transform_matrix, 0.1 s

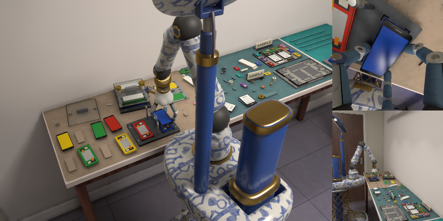R 379 15 53, 0 0 -100, -12 -99 0, 70, tips 0 -44 147, 37 21 147, -37 21 146. Base. Camera -597 614 1046, 65 -40 -64, -56 -83 -4
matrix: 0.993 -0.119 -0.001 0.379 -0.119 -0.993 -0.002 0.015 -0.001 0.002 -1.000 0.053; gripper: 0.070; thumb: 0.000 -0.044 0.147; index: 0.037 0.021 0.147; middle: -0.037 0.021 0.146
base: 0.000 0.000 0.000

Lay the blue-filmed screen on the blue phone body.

matrix: 0.993 -0.116 0.002 0.378 -0.116 -0.993 -0.002 0.014 0.002 0.002 -1.000 0.048; gripper: 0.055; thumb: 0.000 -0.037 0.145; index: 0.033 0.015 0.146; middle: -0.033 0.016 0.145
